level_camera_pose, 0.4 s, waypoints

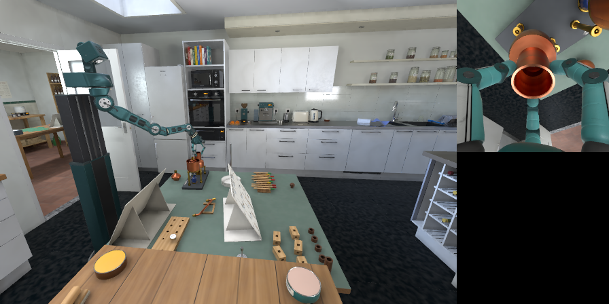R -273 529 1595, 0 100 0, -95 0 -32, 53, tips 0 -34 152, 30 17 152, -30 17 152. Base. Camera 744, 0 31 95, 100 1 0
R432632649500600500405500468053t500500500i500500500m500500500 B500500500

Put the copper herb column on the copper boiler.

R432633649500600500405500468060t500496500i504503500m496503500
